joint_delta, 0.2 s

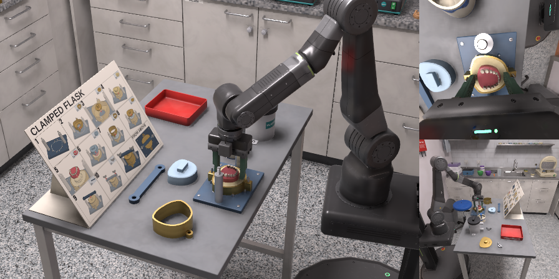R joints -35 24 98 0 59 134, 432 183 58, 0 0 -100, -99 15 0, 64. Torso joints 368. Camera 141 1516 1063, 21 -81 -55, -97 -25 -1

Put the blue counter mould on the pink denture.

R508487466500546492500
